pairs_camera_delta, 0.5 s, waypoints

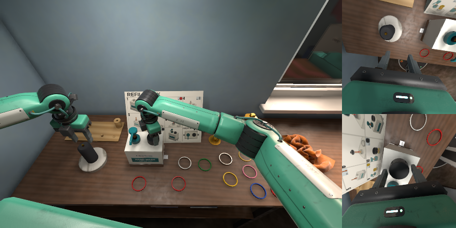R -83 104 690, 0 70 71, 43 64 -64, 68. L -353 100 602, -1 70 71, 100 3 -2, 51. Base. Camera 749, 0 -70 -71

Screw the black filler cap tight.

R: position x=+34 y=-49 z=-59 rotation rx=+0.0 ry=-0.1 rz=+0.0 grip=+24 | L: position x=+0 y=+0 z=+0 rotation rx=-0.1 ry=-0.1 rz=+0.1 | base forward=+0 left=+0 turn_left=+0.0
